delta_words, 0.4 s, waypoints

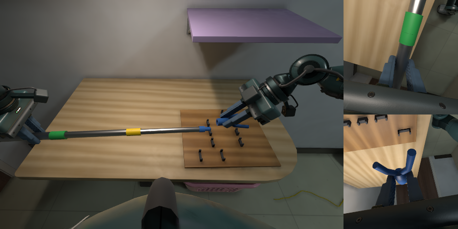R 159 338 308, -64 77 2, 6 8 -100, 21. L -378 357 265, -2 100 7, 6 7 -100, 21. Base. Head -3 46. Camera 528, 0 72 70, 100 0 0

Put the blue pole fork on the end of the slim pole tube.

R left 6 up 2 near 1 tipaway 0 close 21 L up 1 tipaway 0 close 20 B500500500
